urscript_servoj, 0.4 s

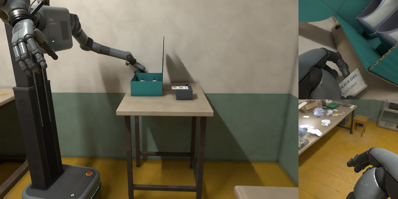R joints 55 125 -75 91 -81 39 -105, 485 -631 1214, 45 21 -87, 25 -96 -10, 96, tips 17 -13 122, 29 106 123, 6 107 125, -18 107 121. L joints -12 55 7 69 59 -33 -19, 401 723 864, -2 22 -98, -98 -18 -2, 20, tips 17 -21 108, 26 -71 109, 6 -44 66, -13 -42 58. Torso joints 791. Base. Camera 940 -1247 1318, -22 93 -31, 97 23 -1
servoj([0.9585, 2.1891, -1.3102, 1.5917, -1.4073, 0.6827, -1.8317]) # right
rq_move(0) # right
set_thumb([0.017, -0.013, 0.122]) # right
set_index([0.029, 0.106, 0.123]) # right
set_middle([0.006, 0.107, 0.125]) # right
set_ring([-0.018, 0.107, 0.121]) # right
servoj([-0.2124, 0.9531, 0.1254, 1.2081, 1.0272, -0.5761, -0.3332]) # left
rq_move(201) # left
set_thumb([0.017, -0.021, 0.108]) # left
set_index([0.026, -0.071, 0.109]) # left
set_middle([0.006, -0.044, 0.066]) # left
set_ring([-0.013, -0.042, 0.058]) # left
set_torso([0.791])
set_base([0.000, 0.000, 0.0000])

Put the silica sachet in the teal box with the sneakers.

servoj([0.9584, 2.1880, -1.3109, 1.5902, -1.4065, 0.6823, -1.8329]) # right
set_index([0.029, 0.106, 0.124]) # right
servoj([-0.3650, 1.0961, 0.2375, 1.4953, 1.1154, -0.7192, -0.3719]) # left
rq_move(240) # left
set_thumb([0.017, -0.024, 0.107]) # left
set_index([0.026, -0.067, 0.108]) # left
set_ring([-0.013, -0.042, 0.059]) # left
set_base([0.000, 0.000, -0.0002])
